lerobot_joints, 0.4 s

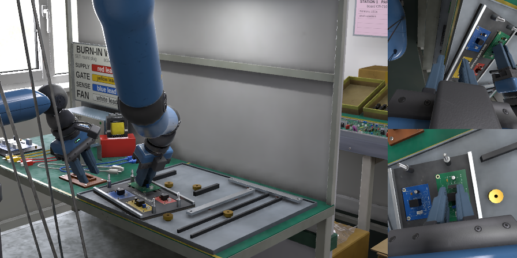R joints -38 28 50 24 -56 128, 498 204 42, 9 50 -86, 98 -18 0, 17. L joints -4 -36 129 0 -69 97, 307 200 104, 40 -3 -91, 91 6 40, 29. Torso joints 830. Base. Camera -534 -978 572, 70 67 -24, 69 -72 0
{"right_j1.pos": -37.8, "right_j2.pos": 27.8, "right_j3.pos": 49.5, "right_j4.pos": 24.2, "right_j5.pos": -56.1, "right_j6.pos": 128.2, "right_grip.pos": 18, "left_j1.pos": -3.8, "left_j2.pos": -35.8, "left_j3.pos": 128.8, "left_j4.pos": 0.2, "left_j5.pos": -69.1, "left_j6.pos": 96.6, "left_grip.pos": 31, "t1.pos": 830.0, "forward.pos": 0.0, "left.pos": 0.0, "turn_left.pos": 0.0}

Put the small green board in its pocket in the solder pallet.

{"right_j1.pos": -37.8, "right_j2.pos": 28.6, "right_j3.pos": 46.6, "right_j4.pos": 24.8, "right_j5.pos": -54.1, "right_j6.pos": 127.2, "right_grip.pos": 14, "left_j1.pos": -3.7, "left_j2.pos": -35.7, "left_j3.pos": 128.8, "left_j4.pos": 0.2, "left_j5.pos": -69.1, "left_j6.pos": 96.5, "left_grip.pos": 31, "t1.pos": 830.0, "forward.pos": 0.0, "left.pos": 0.1, "turn_left.pos": 0.0}
